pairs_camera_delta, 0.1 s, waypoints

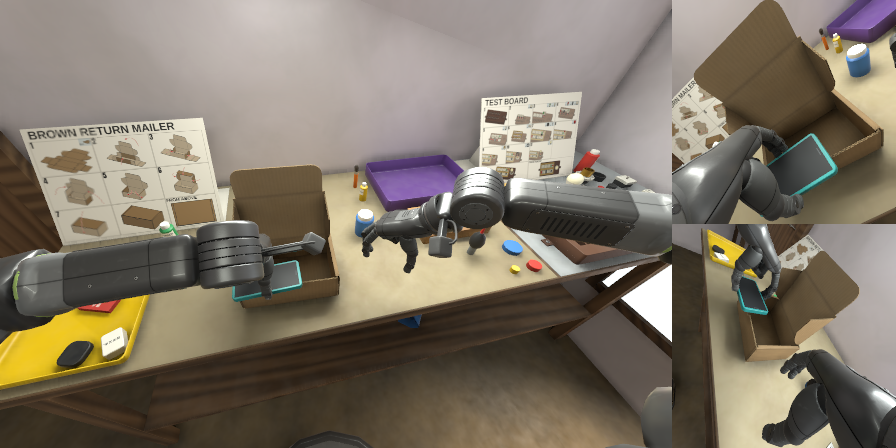R 109 73 542, -2 73 69, -85 -38 38, 74, tips 15 2 124, 24 91 126, 6 91 125, -10 40 66, -22 39 59. L -139 106 509, -2 73 69, 25 67 -70, 61, tips 15 -9 124, 23 -85 125, 7 -85 125, -10 -43 56, -22 -42 51. Base. Camera 540, 2 -73 -69

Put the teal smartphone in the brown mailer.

R: rotation rx=+0.1 ry=+0.2 rz=+0.1 grip=+1 thumb thumb_x=+0 thumb_y=+1 thumb_z=+0 index index_x=+0 index_y=-1 index_z=+0 middle middle_x=+0 middle_y=-1 middle_z=+0 ring ring_x=+0 ring_y=+0 ring_z=-1 little little_x=+0 little_y=+0 little_z=+0 | L: position x=+30 y=-34 z=+51 rotation rx=+0.1 ry=+2.4 rz=+2.1 grip=-14 thumb thumb_x=+1 thumb_y=-17 thumb_z=-2 index index_x=+0 index_y=+8 index_z=+0 middle middle_x=+0 middle_y=+7 middle_z=-1 ring ring_x=+0 ring_y=+0 ring_z=+0 little little_x=+1 little_y=+2 little_z=+1 | base forward=+0 left=+0 turn_left=+0.0
